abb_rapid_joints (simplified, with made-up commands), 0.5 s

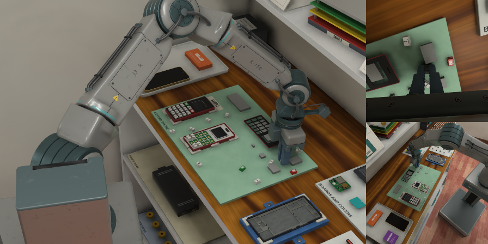R joints 43 58 -40 90 46 50 -14, 262 -531 23, 0 0 -100, -100 -6 0, 8. Torso joints 567. Base. Camera -818 -54 1094, 76 -15 -64, -19 -98 0
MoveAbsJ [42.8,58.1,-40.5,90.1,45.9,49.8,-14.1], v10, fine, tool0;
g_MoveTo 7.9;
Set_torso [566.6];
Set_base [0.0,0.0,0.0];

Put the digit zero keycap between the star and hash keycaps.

MoveAbsJ [40.5,53.1,-39.3,94.4,42.2,48.5,-22.0], v80, fine, tool0;
g_MoveTo 5.4;
